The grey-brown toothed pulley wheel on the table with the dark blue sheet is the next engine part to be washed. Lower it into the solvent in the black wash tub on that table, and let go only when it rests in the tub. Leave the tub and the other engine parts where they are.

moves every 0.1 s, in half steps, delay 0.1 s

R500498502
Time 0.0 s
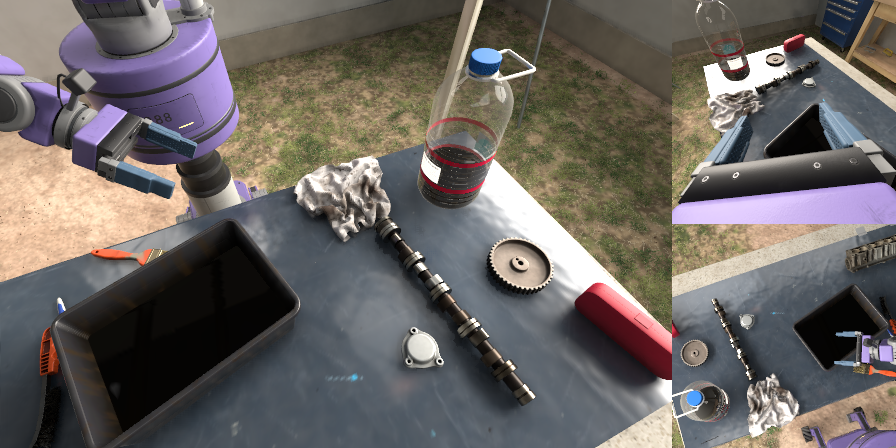C554 R442600349587549491500483401094e356523375

R500498502 B500503500
B500511500
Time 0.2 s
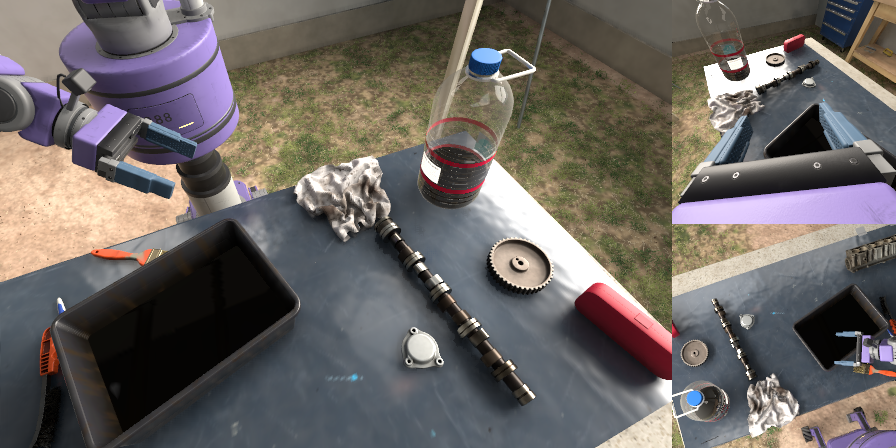C554 R442600349587549492500484401094e356523376

B500521500
B500532500
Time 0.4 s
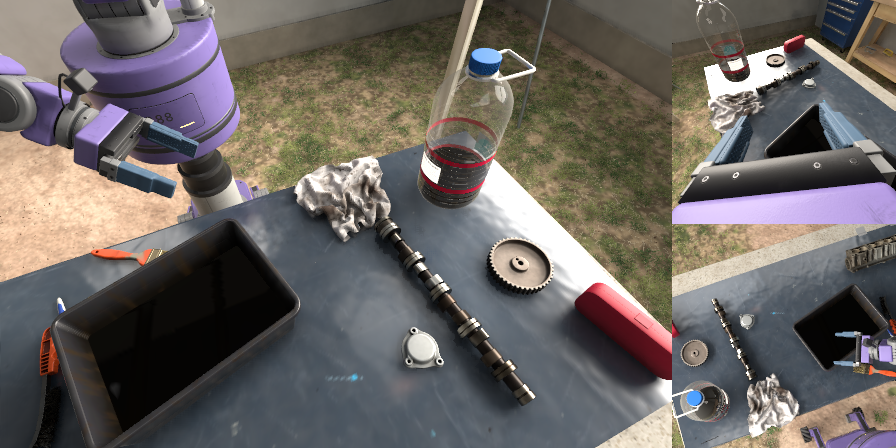C554 R443600349587549492500484401094e357523376

B500542500
B499551500
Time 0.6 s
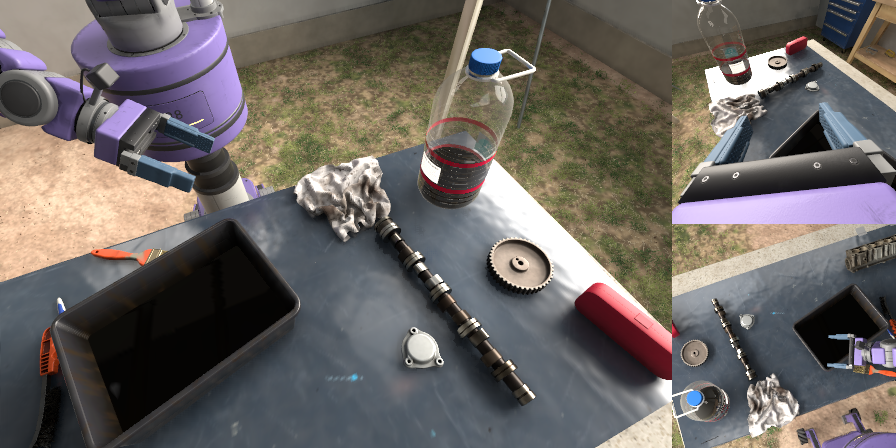C554 R454600354587549492500484401094e369523381

B499556500
B500561500
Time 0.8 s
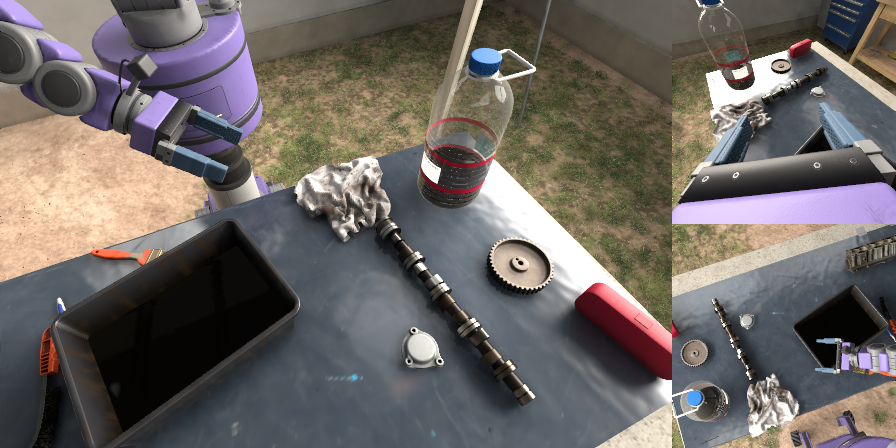C554 R466600359587549492500483401094e380523386

B500564499
B499565499
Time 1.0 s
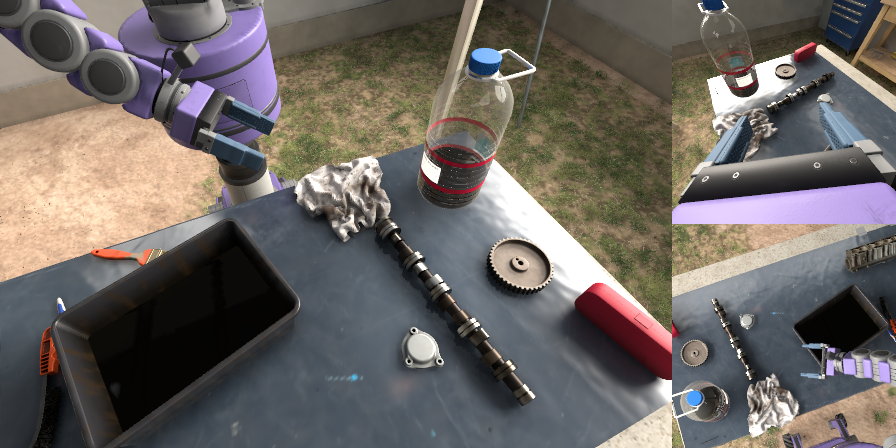C554 R479600364586550491500484401094e393523391

B499565500
B500564500
